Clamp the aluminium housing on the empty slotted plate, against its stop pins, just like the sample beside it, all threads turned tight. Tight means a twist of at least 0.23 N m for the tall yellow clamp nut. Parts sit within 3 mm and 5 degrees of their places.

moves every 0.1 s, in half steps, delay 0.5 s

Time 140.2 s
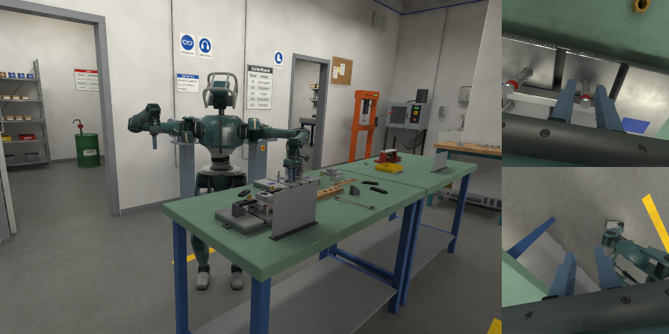C513 R372570656500600500469500595026e325543708 L568611656500600501425500434026e592553726

L593500570500452500500
L591502569502454501500
L591502569500454500500e484488564
L591502569500452500500e485492552
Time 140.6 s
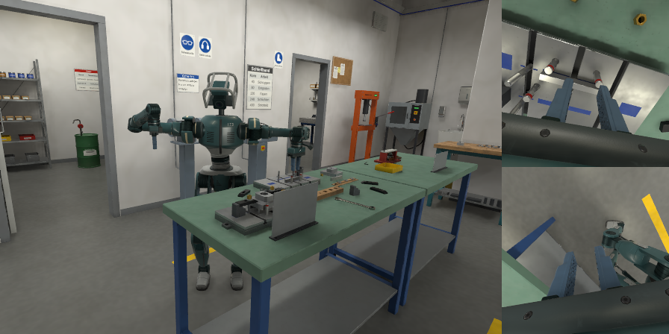C513 R371571656500600500469500595026e325543708 L573597659500600500430500428033e592550733

L593502570500452500500e485492545
L591502569500454500500
L591502569500454500500
L591502569500454500500
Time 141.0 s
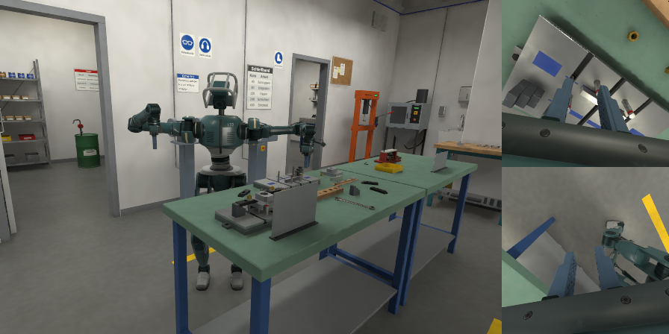C513 R372570656500600500469500595026e325543708 L594595675500600500462500407034e590545750

L593502570501454498500
L591502569501454498500e502506501
L589504568500452500500
L590516567500454500500
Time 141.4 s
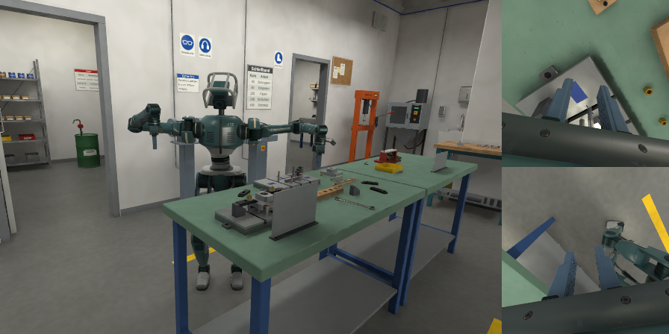C513 R372571656500600500469500595026e325544708 L614596690500600500496500400034e587543760

L584532562502458501500
L565564547501466498500
L545590530501476498500
L524586514
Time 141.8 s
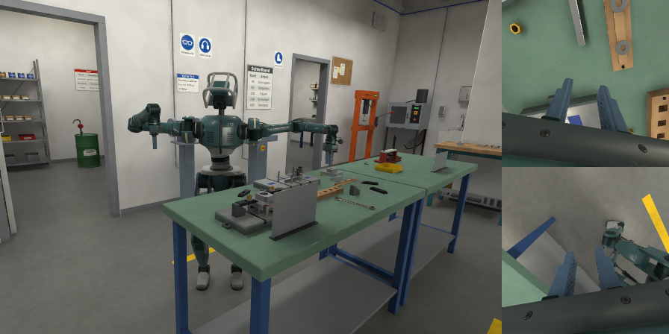C513 R371570656500600500469500595026e325543708 L634596705500600500530500405034e586542762

L509564504
L500536500
hold
hold
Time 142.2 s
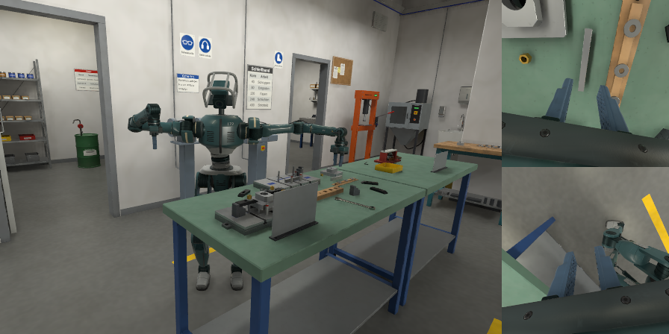C513 R372571656500600500469500595026e325543709 L651603718499600500558501419034e588544758

L501500498500498500500
hold
L500500500500500500500
L497500501
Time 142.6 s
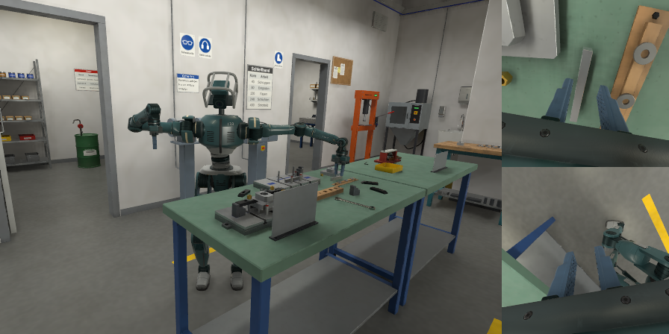C513 R372570656500600500469500595026e325543709 L655617720500600501562500421034e590546753

L486506496502498501500e495504511
L476514493501496503500
L480526494
L493536500500498500500
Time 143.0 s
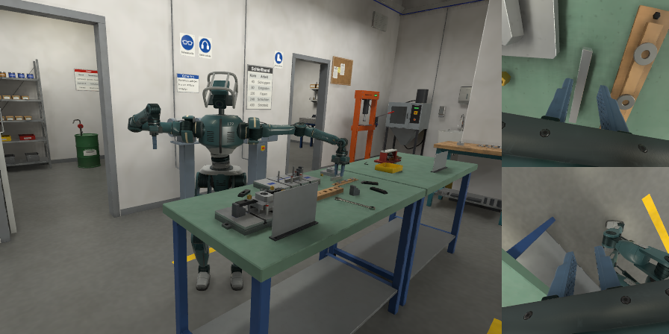C513 R372570656500600500469500595026e325543709 L655617719500600500562500422034e590546753

L498528499
hold
hold
L502498501500500500466
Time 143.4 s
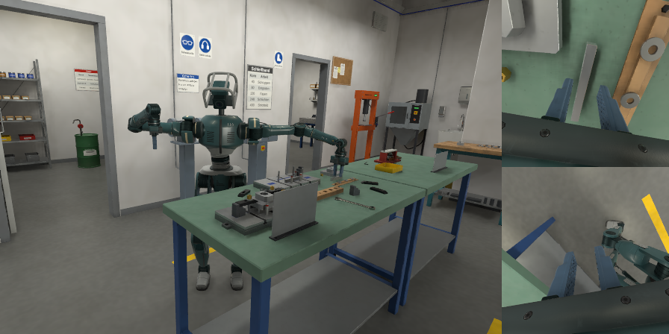C513 R372571656500600500469500595026e325543708 L652619719499600501563501422034e589547755

hold
hold
hold
hold
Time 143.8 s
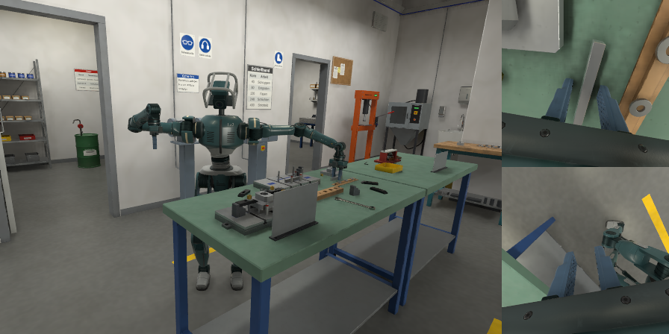C513 R372570656500600500469500595026e325543708 L651624719499600501564501423034e589547755

hold
hold
hold
L498472499
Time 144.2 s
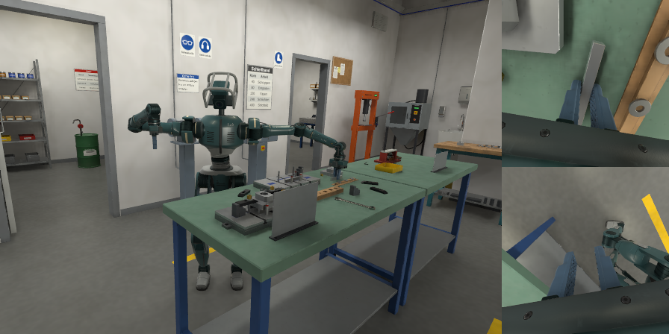C513 R372570656500600500469500595026e325543708 L651624719499600501564501423014e589547754

L498440499
L497406501500504500500
L489386498500510500500
L471390490500528500500e489484528
L451412480500548500500e486490532
L433446470500566500500e485494533
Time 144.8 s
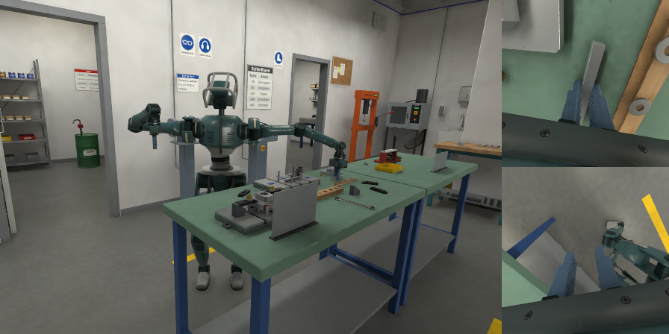C513 R372570656500600500469500595026e325543708 L651622718499600501564501423011e589547755

L424476467499576502500
L418494465499580502500
L416500464497580501500
L414500463497582501500
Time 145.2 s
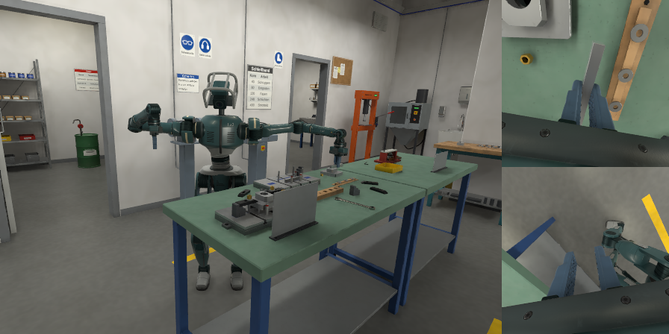C513 R372571656500600500469500595026e325543708 L648600718499600501556501417011e587542760

L416500464499582502500e494506513
L418500465499582502500e496510509
L419500463500580500500e500504500
L419498463500578500500e502502497
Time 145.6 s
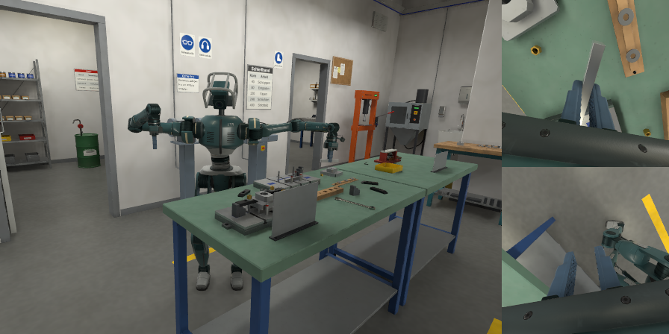C513 R372570656500600500469500595026e325543708 L633593711500600501507502400011e584541767

L417498462499580502500e505506492
L416498464499582502500e508508488
L418500465500580500500e510508485
L418498465500580500500e513506477
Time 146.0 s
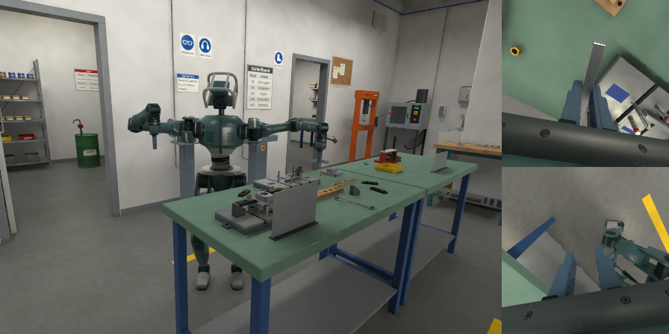C513 R372570656500600500469500595026e325543708 L615593704500600501449501414011e582541771

L419498463499580502500e515506469
L419498463499580502500e518510462
L419500463500580500500e521512454
L418502465500580500500
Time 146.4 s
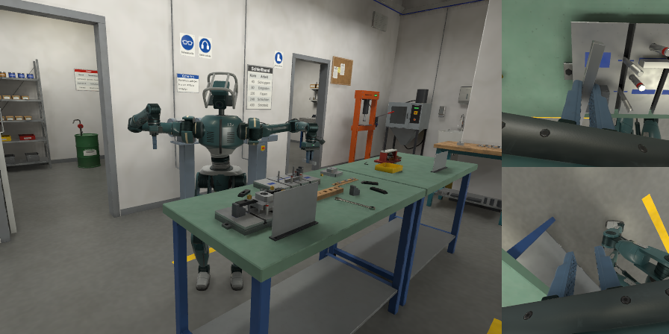C513 R372570656500600500469500595026e325543708 L597593696500600501410500457011e583542769

L422510466500578500500
L433538470500566500500
L449566476500550500500
L471572486499528502500
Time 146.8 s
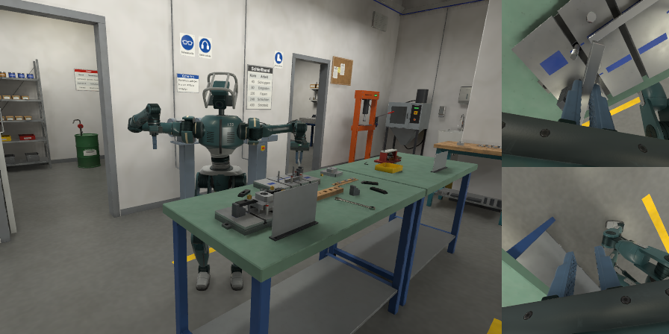C513 R372570656500600500469500595026e325543708 L580593689500600501401500515011e586544763

L489560495499512502500
L497534501
L500512500
L500500500
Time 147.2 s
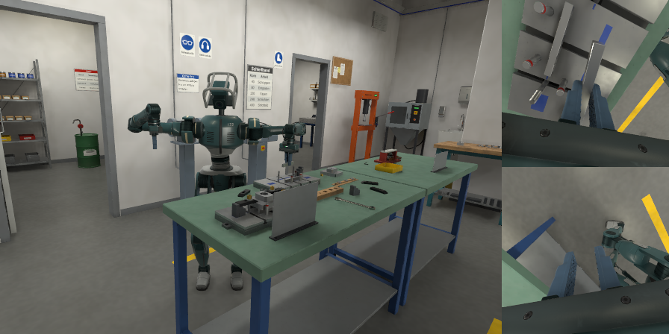C513 R372570656500600500469500595026e325543708 L563597682500600501424500565011e590546752

hold
L500500500
L500510500
L500522500501498498500
